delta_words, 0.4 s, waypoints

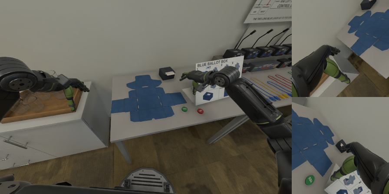R 256 381 461, 5 95 31, -50 -25 83, 96, tips 15 -12 123, 21 106 124, 4 106 125, -13 107 122, -28 104 102. L -304 330 307, 0 100 0, -6 0 -100, 96, tips 15 12 123, 21 -106 124, 4 -106 125, -13 -107 122, -28 -104 102. Base. Head 3 46. Camera 572, 0 72 69, 100 0 0

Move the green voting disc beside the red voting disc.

R right 19 down 29 near 37 tipnear 16 cw 6 tipleft 5t500500500i500500500m500500500r500500500l500500500 L right 0 B500500500
